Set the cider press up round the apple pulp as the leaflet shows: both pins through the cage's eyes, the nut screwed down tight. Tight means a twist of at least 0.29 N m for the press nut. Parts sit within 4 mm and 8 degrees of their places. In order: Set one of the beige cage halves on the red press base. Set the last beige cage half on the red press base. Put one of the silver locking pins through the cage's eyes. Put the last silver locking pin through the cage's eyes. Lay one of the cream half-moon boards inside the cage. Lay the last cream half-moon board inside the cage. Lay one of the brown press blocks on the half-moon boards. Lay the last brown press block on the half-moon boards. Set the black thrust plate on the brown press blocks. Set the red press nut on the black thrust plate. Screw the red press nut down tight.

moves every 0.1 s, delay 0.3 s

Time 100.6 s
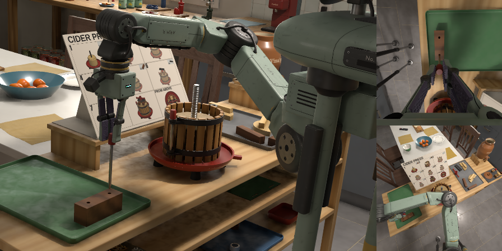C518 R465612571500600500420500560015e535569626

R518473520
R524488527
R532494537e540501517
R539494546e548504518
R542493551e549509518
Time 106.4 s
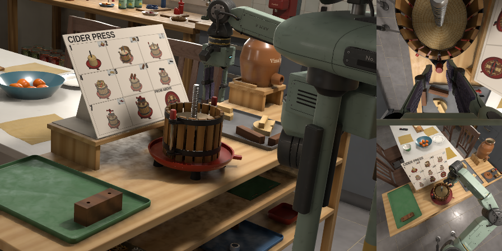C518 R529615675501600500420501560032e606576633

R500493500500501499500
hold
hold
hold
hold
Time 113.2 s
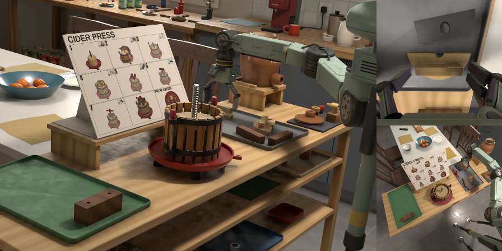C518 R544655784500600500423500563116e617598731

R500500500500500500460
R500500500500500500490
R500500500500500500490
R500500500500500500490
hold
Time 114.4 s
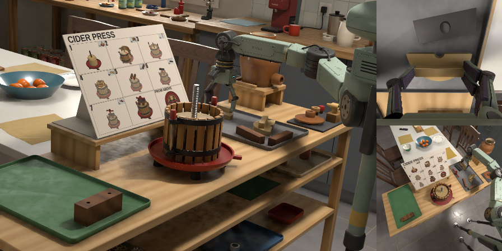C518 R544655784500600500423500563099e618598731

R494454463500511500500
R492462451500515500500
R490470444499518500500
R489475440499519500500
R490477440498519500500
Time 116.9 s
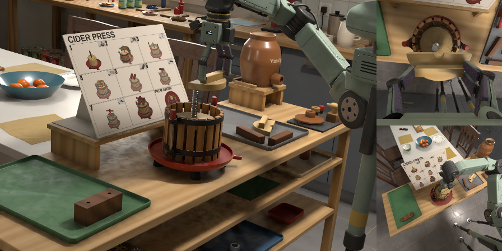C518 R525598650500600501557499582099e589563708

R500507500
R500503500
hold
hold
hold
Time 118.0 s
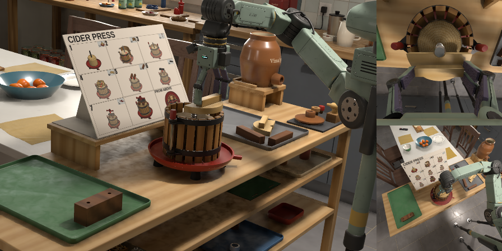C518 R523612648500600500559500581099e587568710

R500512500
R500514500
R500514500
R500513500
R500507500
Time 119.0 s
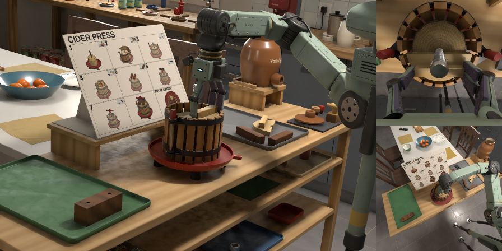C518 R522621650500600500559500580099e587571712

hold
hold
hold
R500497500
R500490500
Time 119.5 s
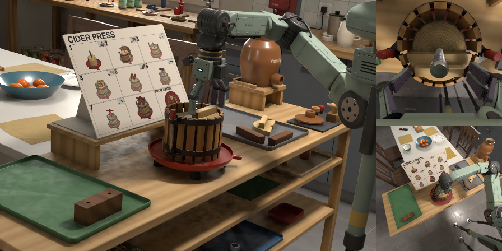C518 R522621650500600500559500580117e587571712

R501478501
R502467501
R504467504500499500500e504490497
R507480508
R513495515500498500500
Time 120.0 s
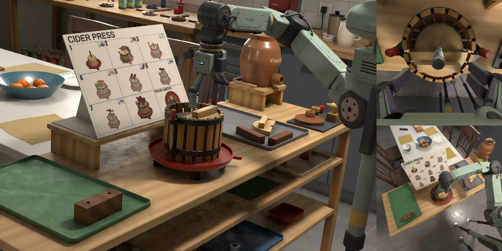C518 R522614650499600500559500580117e587569711

R521506524500497500500
R528513533500496499500
R533518542500495499500
R536520546500495500500e547526526
R537521548500495500500e549529523
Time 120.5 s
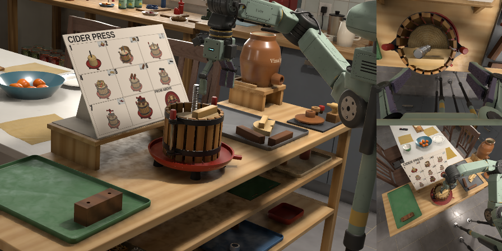C518 R528608657499600500557500582117e594568714

R536521549500495499500e556517515
R534521550501495499500e558509508
R534521551501495499500e559505502
R532520550500495499500e554507499
R532520551500495499500e548515498
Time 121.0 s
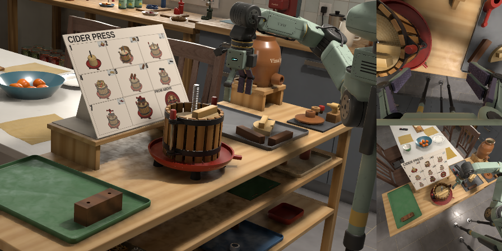C518 R548620685499600500548500588117e621580728

R530520551500495500500e545508493
R528521552501495500500e540505491
R528520554501495499500
R527520554501495499500
R526520554501495500500
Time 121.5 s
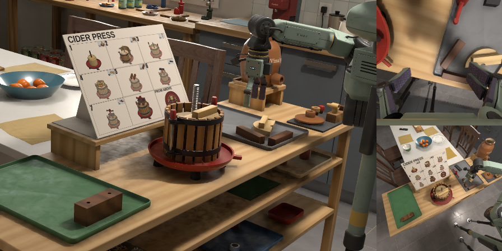C518 R565631713499600499539501592117e650586728

R523518549501495500500
R519516543501496500500
R512514532501497500500
R506513519
R502512508
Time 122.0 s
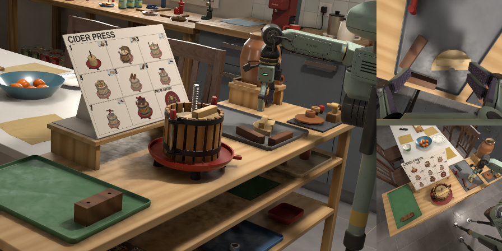C518 R578642742500600499529501596117e665594725

R501512503
R500508500
R499505500
hold
hold
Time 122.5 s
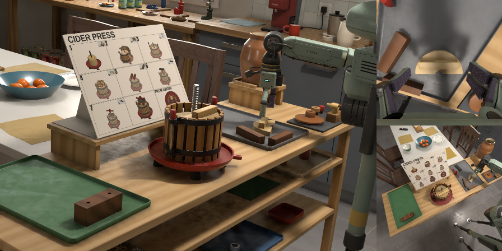C518 R581649749500600500528500596117e667598725

hold
R500504499
R500508499
R499512500
R499513500
R500511500
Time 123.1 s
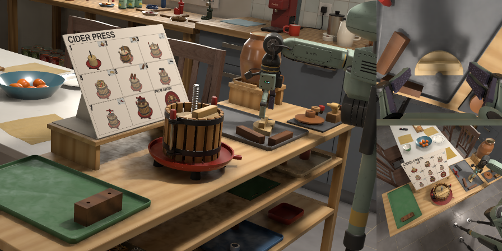C518 R580650749500600500528500596117e667599725

R501506500500500500460
R500503500500500500460
R500502500500500500460
R500501500500500500460
R500500500500500500460
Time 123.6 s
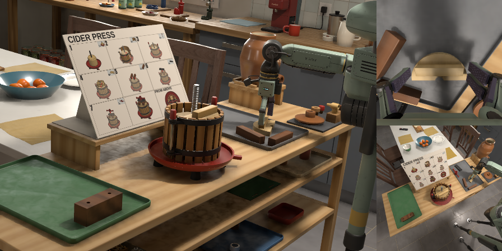C518 R580655749500600500528500596117e667602725

R500500500500500500490
R500500500500500500490
R500500500500500500490
hold
hold
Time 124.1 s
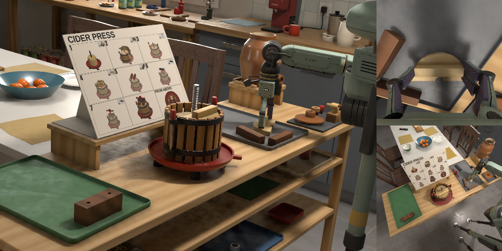C518 R580656749500600500528500596100e667602725

hold
R500493500
R499484500
R498470499
R495460496
R488464492500501500500
R481473487500502500500
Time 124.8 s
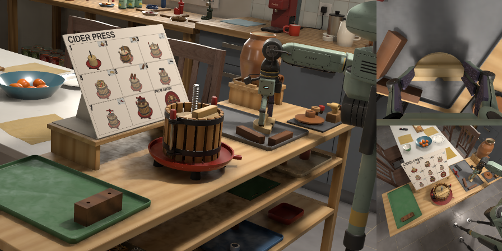C518 R580654749500600500528500596099e667601725

R470479479500503500500
R461481472500504500500e466488509
R455480468500505500500
R453479465500505500500
R453478463500505500500
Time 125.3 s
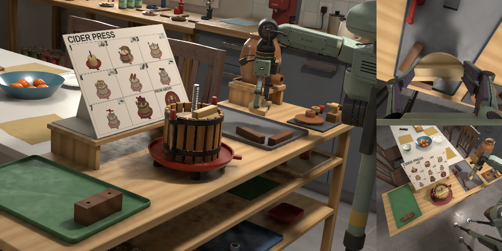C518 R572636743500600500531500595099e659591727

R454478464500505501500
R454478462499505501500
R455479461499505501500
R456478460500505501500
R458478459500505500500
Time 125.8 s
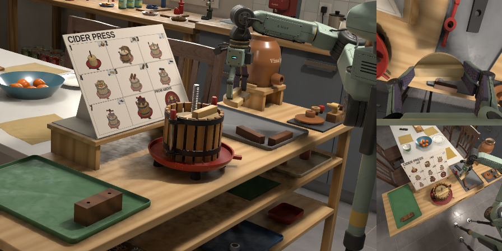C518 R547624723500600501540499592099e635581729

R459478457500505500500
R461479456500505501500
R463478454500505501500
R467478453500505501500
R471479450500505501500e459498479
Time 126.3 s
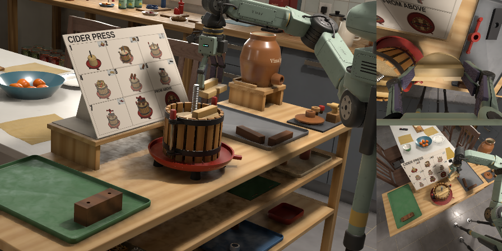C518 R524613700501600500549500587099e609571721

R476480451500504501500e460503479
R483485457500503500500
R490489466500503500500
R495499479
R498510490
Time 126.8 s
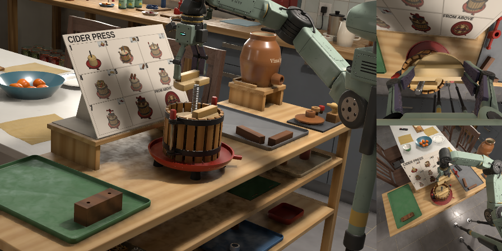C518 R507601673500600500557500582099e586566708

R499523495
R500530498
R500525499
R500514500
R500506500
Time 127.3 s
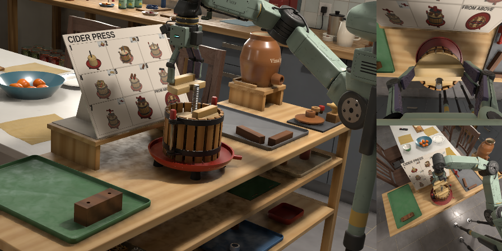C518 R505603662500600500559500581099e581566704

R500502500
hold
hold
R503501498
R506502497
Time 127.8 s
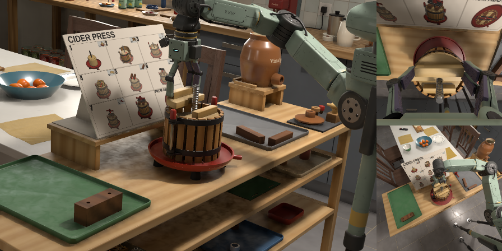C518 R504611662500600500559500581099e581569706

R507502496
R505503496
R503505497
R501508499
R500512500
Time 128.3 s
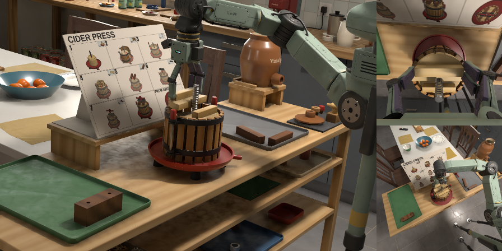C518 R506612661500600500559500581099e582569707

R500514500
R500514500
R500512500
R500507500
hold
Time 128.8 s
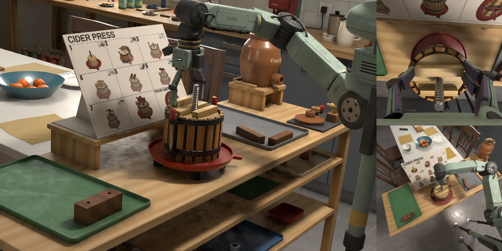C518 R507618660500600500559500581099e582571708

hold
R500501500500501500517
hold
hold
hold
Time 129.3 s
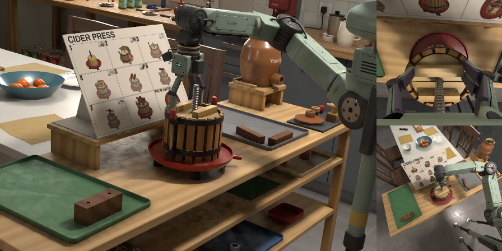C518 R507621660500600500559500581099e582572709

hold
hold
R500496500500500500460
R500490500500500500460
R502480502500500500460
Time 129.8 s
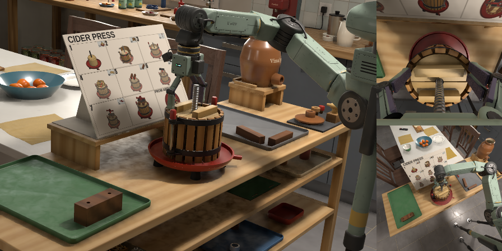C518 R507621660500600500559500580117e582572709

R505471506500500500460
R512472513500502500460
R520484523500504500460
R528499532500505500500
R534511541500506499500e541509526
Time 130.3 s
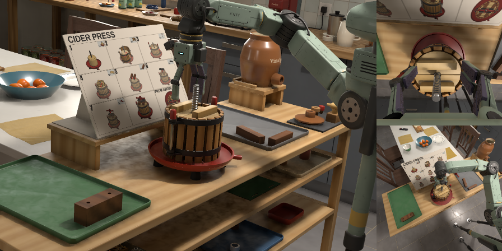C518 R509611662500600500560500580090e584569708

R537518543500506499500e545514527
R538519544500507500500e548514523
R539519544500507499500
R538519544500507499500
R538519544500507499500
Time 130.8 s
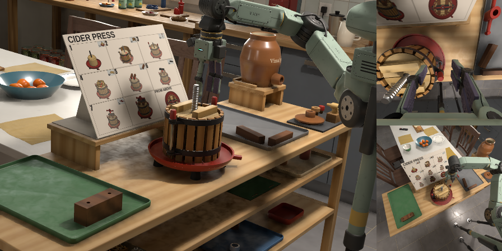C518 R525614682499600500568500573055e602570719

R538519544500506499500
R538519544500507500500
R538519544500507500500
R535522540500506499500
R532530536501505499500e535521500
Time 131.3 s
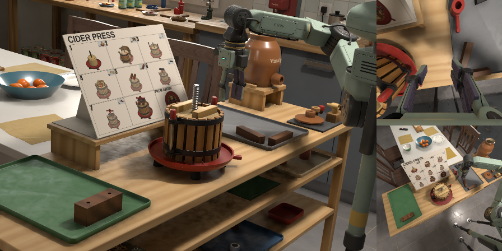C518 R546625707500600500577500564055e630578728

R523536527501504499500e525523501
R513537515
R504529505500501500500
R501518501
R500510501
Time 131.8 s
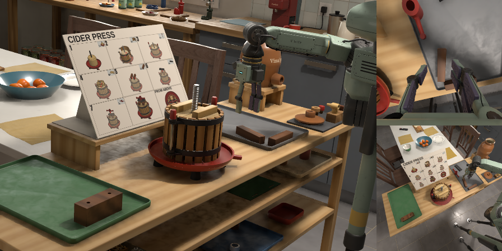C518 R561641726500600500583500556055e650589729

R500505500
hold
hold
hold
R500505500500500500488
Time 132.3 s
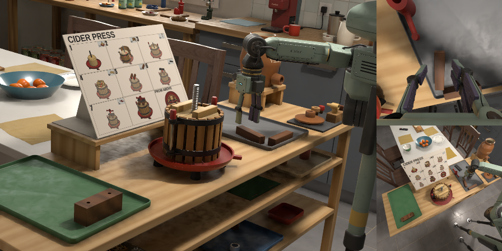C518 R562648727500600500583500556055e652594729

R500512500
R500517500
R500518500
R500514500
R500509500500500500460
R500505500500500500460
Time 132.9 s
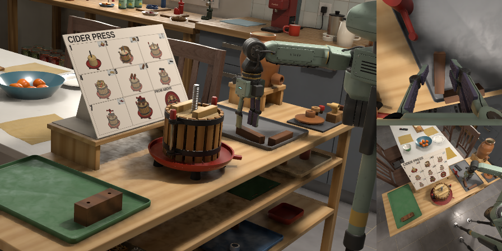C518 R562653727500600500583500556044e652596730

R500502500500500500461
hold
hold
hold
hold
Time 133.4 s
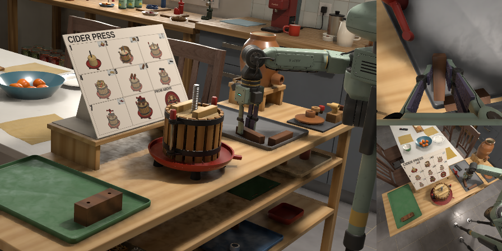C518 R562657727500600500583500556028e652598730

R500493500
R500484500
R498470498
R496458495500499500500
R490450488500498500500
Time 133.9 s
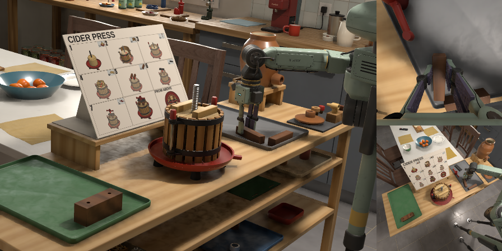C518 R562656727500600500583500556027e652597730

R484448480500497499500
R477452472500495499500e471475499
R472459466500494500500e465479499
R468467462500494500500
R465472458499493500500
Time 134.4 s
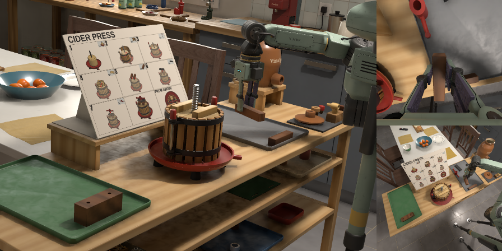C518 R559636723499600500582500557027e647585728

R464473456499492500500
R464473456500492501500
R465474457500493501500
R465475458499493500500
R465475458499493500500
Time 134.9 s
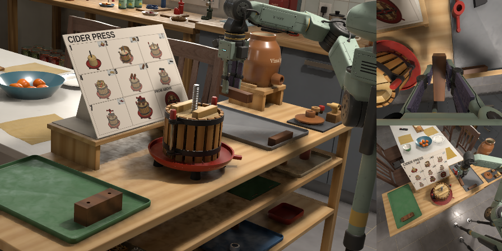C518 R541615700501600500573500568027e625574726

R466477460500493501500
R471485464500494501500
R476497471500495501500e470500486
R484513481500497501500
R491524490499498501500
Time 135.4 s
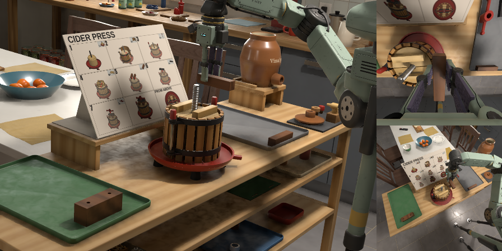C518 R522601676501600500564500577027e600564714

R497522496
R499514499500500500500
R500506500
R500503500
hold
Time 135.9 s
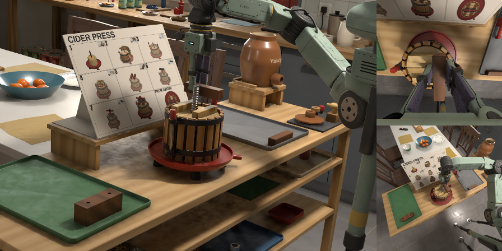C518 R515607666500600499559501581027e591566711

hold
hold
R499503499
R498507499
R498509499
R499508499
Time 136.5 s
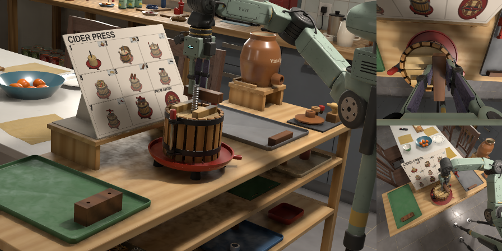C518 R515609666500600500559500581027e591567712

R500505499
hold
hold
R500501500500500500517
hold
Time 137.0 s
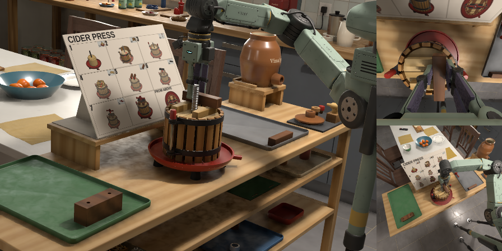C518 R514613666500600500559500581027e590568712

hold
hold
hold
hold
R500497500500500500510
R500490500
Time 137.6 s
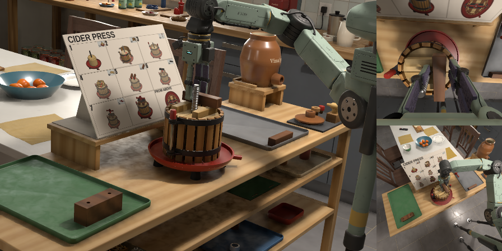C518 R514613665500600500559500581044e590569712

R502480501500499500500
R506472503500496500500
R514475508500491500500
R524488514500486500500
R533504519500481500500
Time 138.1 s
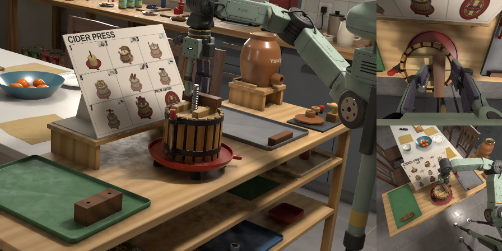C518 R514608666500600500559500581054e590567711

R541517524500475500500
R545525526500472500500e540532529
R547528528500471499500e547529525
R547528528500471499500e553520517
R549529528501470499500e561514511
